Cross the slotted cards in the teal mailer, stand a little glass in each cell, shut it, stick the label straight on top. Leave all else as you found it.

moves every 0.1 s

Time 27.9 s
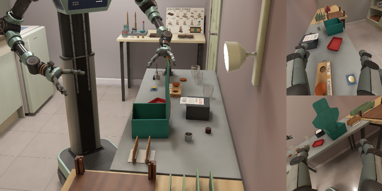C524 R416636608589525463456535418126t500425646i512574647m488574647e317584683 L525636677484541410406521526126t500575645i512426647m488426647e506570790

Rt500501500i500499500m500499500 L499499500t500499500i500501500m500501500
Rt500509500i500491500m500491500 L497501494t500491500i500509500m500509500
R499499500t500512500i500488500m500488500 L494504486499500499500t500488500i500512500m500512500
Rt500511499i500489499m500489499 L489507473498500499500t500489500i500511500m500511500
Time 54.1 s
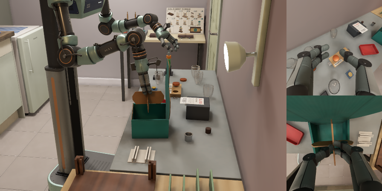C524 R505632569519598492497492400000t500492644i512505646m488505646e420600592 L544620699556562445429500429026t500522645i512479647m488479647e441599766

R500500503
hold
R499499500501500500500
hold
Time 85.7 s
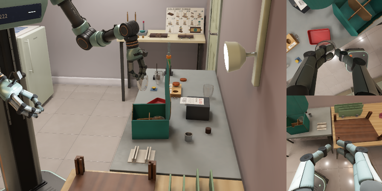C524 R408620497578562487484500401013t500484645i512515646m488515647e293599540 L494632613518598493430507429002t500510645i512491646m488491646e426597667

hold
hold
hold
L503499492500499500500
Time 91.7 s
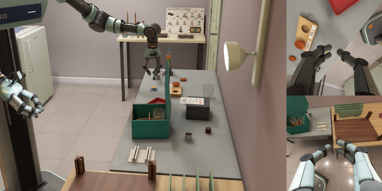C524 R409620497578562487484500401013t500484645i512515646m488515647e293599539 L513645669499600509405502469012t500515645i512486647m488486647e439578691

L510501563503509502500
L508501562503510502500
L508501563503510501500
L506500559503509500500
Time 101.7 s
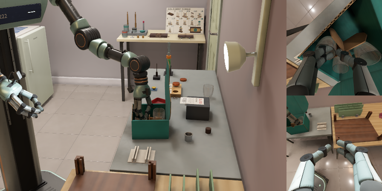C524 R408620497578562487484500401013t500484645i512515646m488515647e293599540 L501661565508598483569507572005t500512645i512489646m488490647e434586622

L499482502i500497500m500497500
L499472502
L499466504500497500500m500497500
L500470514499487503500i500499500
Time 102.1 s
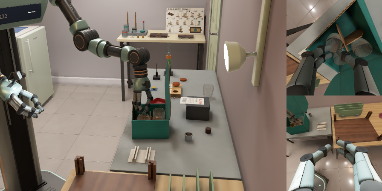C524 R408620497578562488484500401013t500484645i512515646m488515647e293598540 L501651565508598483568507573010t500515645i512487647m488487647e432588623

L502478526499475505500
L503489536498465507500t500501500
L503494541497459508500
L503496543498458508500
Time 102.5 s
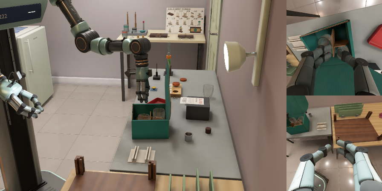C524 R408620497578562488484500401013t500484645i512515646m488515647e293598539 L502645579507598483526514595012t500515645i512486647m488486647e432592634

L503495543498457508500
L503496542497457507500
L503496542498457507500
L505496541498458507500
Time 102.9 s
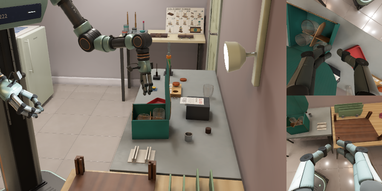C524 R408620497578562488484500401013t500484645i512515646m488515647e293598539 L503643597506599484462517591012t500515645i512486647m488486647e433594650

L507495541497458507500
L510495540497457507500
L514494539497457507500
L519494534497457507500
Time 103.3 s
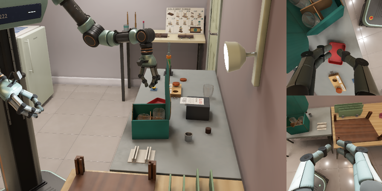C524 R408620497578562488484500401013t500484645i512515646m488515647e293599539 L508641615506599484414513549012t500515645i512486647m488486647e436591665

L525493529498457507500
L530492519498460506500
L532493512498462505500
L528496506498468504500
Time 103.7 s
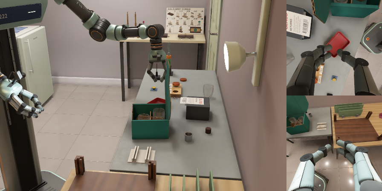C524 R409620497578562487484500401013t500484645i512515646m488515647e293599540 L521639624506599484401504489012t500515645i512486647m488486647e445585666

L521498504498474503500
L513499502499482502500
L508499502500489501500
L503499501500494500500
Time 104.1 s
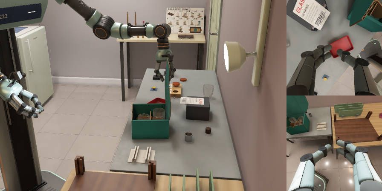C524 R409620497578562487484500401013t500484645i512515646m488515647e293599540 L528638625507599484408500461012t500515645i512486647m488486647e449581662

hold
L499499500
hold
hold
B506503503
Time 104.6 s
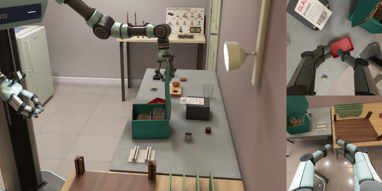C524 R409620497578562487484500401013t500484645i512515646m488515647e293599540 L528639625507599484409500459012t500515645i512486647m488486647e449581662

B517509507
B528515512
B539521517
B546525521
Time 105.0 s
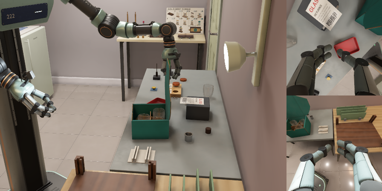C524 R423619498578561490487500401013t500484645i512515646m488515647e308599536 L539638630508598485410501456012t500515645i512486647m488486647e460581664

B553529524
B555530525
B554530524
B551528523
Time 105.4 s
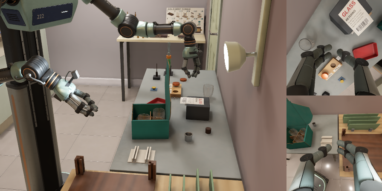C524 R461620500578562496495500400013t500484645i512515646m488515647e340599530 L566639640509599485414500450012t500515645i512486647m488486647e483581669

B547526522
B539521518
B530516513
B519510509
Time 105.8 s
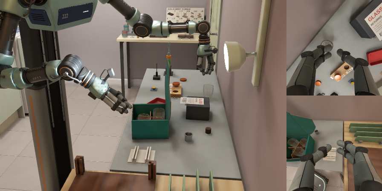C524 R487620505578562500500500400013t500484645i512515646m488515647e365598527 L585639651509599486417500445012t500515645i512486647m488486647e499581674

B509505505
hold
hold
hold
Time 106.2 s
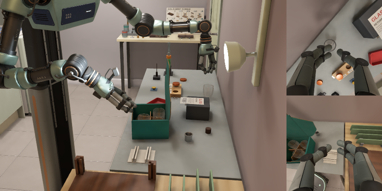C524 R489619506579561501501500400013t500484645i512515646m488515647e368598527 L585638652510599486417500444012t500515645i512486647m488486647e501581675

hold
hold
hold
hold
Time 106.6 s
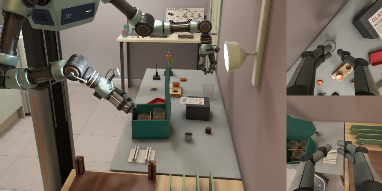C524 R490620505579562501501500400013t500484645i512515646m488515647e369599527 L586639652510599486417500444012t500515645i512486647m488486647e502581675

hold
L497506500t500504500i500496500m500497499
L497517500t500505500i500495500m500495499
L497529500m500496500
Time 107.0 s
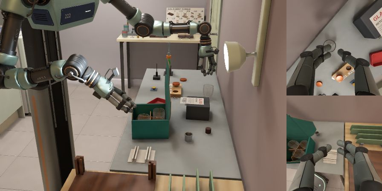C524 R489619505579562501501500400013t500484645i512515646m488515647e368598527 L585642652510599486417500444018t500518645i512483647m488483646e501581674

L497536500
L497534500
R499499500 L497529500
L498520501
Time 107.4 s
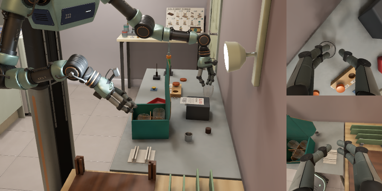C524 R490620505579562501501500400013t500484645i512515646m488515647e369599527 L585657652510599486417500444022t500520645i512481647m488481647e502582670

L499514501
L499507500
L499501499
hold
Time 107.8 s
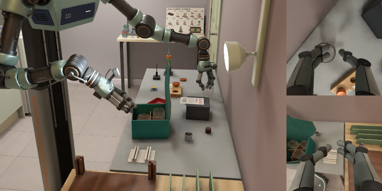C524 R490620505579562501501500400013t500484645i512515646m488515647e369599527 L585661652510599486417500444022t500520645i512481647m488481647e503582668

hold
Lt500497500i500504500m500504500
Lt500496500i500505500m500505500
Lt500496500i500505500m500505500
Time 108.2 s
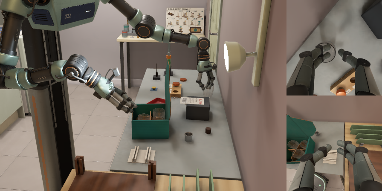C524 R490620505579562501501500400013t500484645i512515646m488515647e369599527 L585661652510599486417500444017t500518645i512484647m488484647e503582668

Lt500496500i500505500m500505500
Lt500496500i500505500m500505500
Lt500496500i500505500m500505500
Lt500496500i500505500m500505500
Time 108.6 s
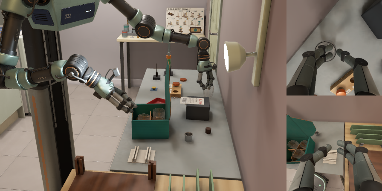C524 R490620505579562501501500400013t500484645i512515646m488515647e369599527 L585661652510599486417500444007t500514645i512489647m488489647e503582668

Lt500501500i500506500m500506500
Lt500498499i500502499m500503499
Lt500491496i500506497m500506497
Lt500484493i500509495m500509495
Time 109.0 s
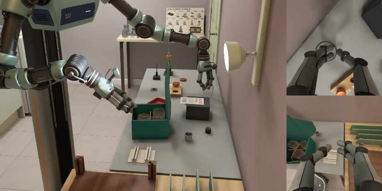C524 R490620505579562501501500400013t500484645i512515646m488515647e369599527 L585661652510599486417500444004t500513645i512492647m488492647e503582668

Lt500483493i500511495m500511495
hold
Lm500512494
hold
hold
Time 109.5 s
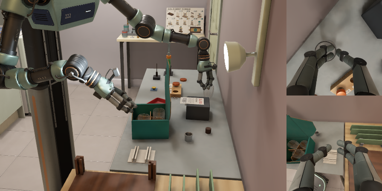C524 R490620505579562501501500400013t500484645i512515646m488515647e369599527 L585661652510599486417500444002t500511645i512492646m488492646e503582668

L499492500
L499483500
L499472501
L498465501
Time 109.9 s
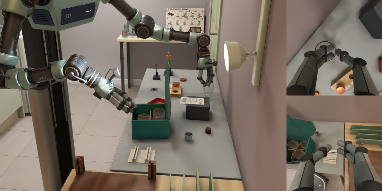C524 R490620505579562501501500400013t500484645i512515646m488515647e369599527 L585655652510599486417500444002t500511645i512492646m488492646e501583671

L498463501
L499465500
L499473500
L499481499
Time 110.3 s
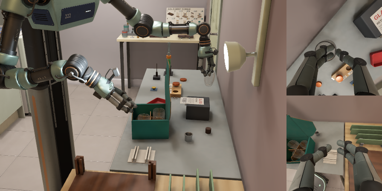C524 R490620505579562501501500400013t500484645i512515646m488515647e369599527 L585641652510599486417501444002t500511645i512492646m488492646e500582675

L499491500
L499496500
hold
hold
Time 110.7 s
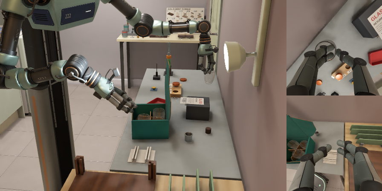C524 R490620505579562501501500400013t500484645i512515646m488515647e369599527 L585639652510599486417500444002t500511645i512492646m488492646e501582676

hold
B498495501
B493487504
B488477507
L495495498 B484469509
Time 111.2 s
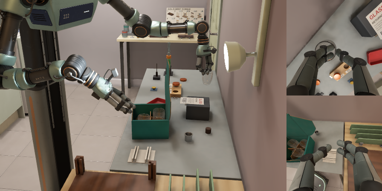C524 R487620504578562502502500400013t500484645i512515646m488515647e364598523 L580640651509599486418500443002t500511645i512492646m488492646e495582673

B481461512
B477453514
B474447516
B472444517
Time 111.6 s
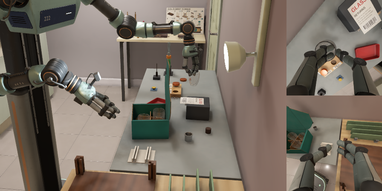C524 R473620493579562505506500400013t500484645i512515646m488515647e351598508 L560639645510599486420500440002t500511645i512492646m488492646e475582664

B472442517
B471439518
B470439518
B471442518
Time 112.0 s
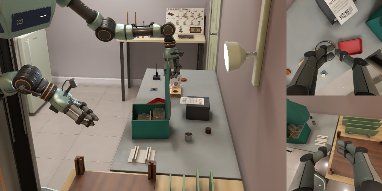C524 R456620480578562509512500401013t500484645i512515646m488515647e333599488 L535639636511599487424500436002t500511645i512492646m488492646e449582650

B473446516
B476450515
B478454514
B481461512
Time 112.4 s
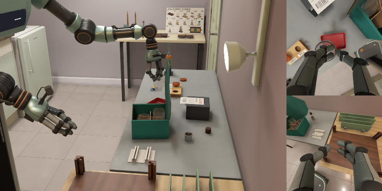C524 R442620467578562513516500401013t500484645i512515646m488515647e320599470 L514639626512599488427500432002t500511645i512492646m488492646e427582637

B485471509
B490480506
B494488504
hold
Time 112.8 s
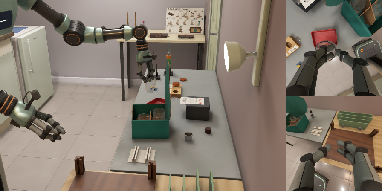C524 R436620460577561515519500402013t500484645i512515646m488515647e314599462 L504638622512599488428501431002t500511645i512492646m488492646e418582630

hold
hold
hold
hold
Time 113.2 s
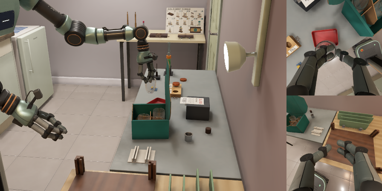C524 R437620462577562515519500402013t500484645i512515646m488515647e314599462 L505639623512599488428500431002t500511645i512492646m488492646e418582631

hold
hold
hold
hold
